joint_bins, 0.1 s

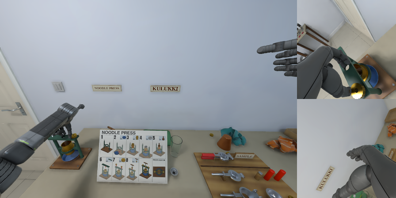R joints 33 131 18 125 -87 58 -30, 350 -299 695, 87 45 -21, 43 -89 -15, 96, tips 15 -12 123, 21 106 124, 4 106 125, -13 107 122, -28 104 102. L joints 71 47 -56 59 32 -95 81, 566 539 225, 0 0 -100, -18 -98 0, 51, tips 2 -10 123, 24 -76 125, 7 -76 125, -10 -41 66, -21 -39 59. Torso joints 365. Base. Camera 81 1 692, 92 2 -40, 2 -100 0

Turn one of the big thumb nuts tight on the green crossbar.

128 128 128 128 128 128 128 255 128 128 128 128 128 128 128 128 128 128 128 128 128 128 128 129 125 128 128 127 126 130 97 130 126 128 128 128 128 128 128 128 128 128 128 128 128 128 128 128 128 128
